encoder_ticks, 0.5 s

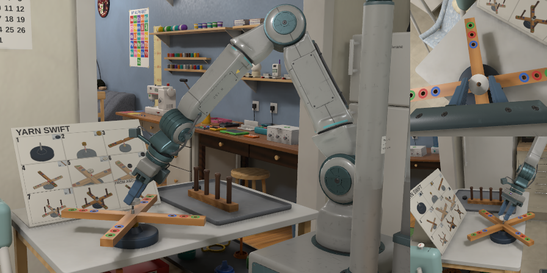R joints -5 24 36 121 115 -15 59, 496 312 957, 44 31 -84, 59 -81 0, 38. Torso joints 497. Camera -580 978 1310, 75 -64 -15, -64 -76 1
1989,2316,2457,3422,3361,1883,2718,38,497

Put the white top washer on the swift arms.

1960,2322,2422,3425,3324,1899,2757,28,497
